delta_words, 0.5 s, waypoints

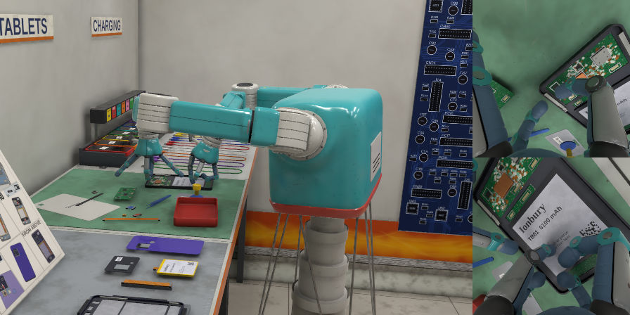R -110 483 1568, -37 93 1, 93 37 -4, 6, tips 0 -1 123, 19 0 91, 0 19 91, -19 0 91. L -243 475 1547, 3 100 -1, -1 1 100, 17, tips 0 15 111, 96 0 109, 0 -16 111, -96 0 108. Base. Camera 1303, 1 25 97, 100 -4 0

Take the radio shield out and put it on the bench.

R right 1 down 16 away 2 tipright 1 open 5t500495503i500500501m500501500r500500501 L right 12 down 5 away 75 cw 2 open 1t500500500i500500501m500500500r499500499
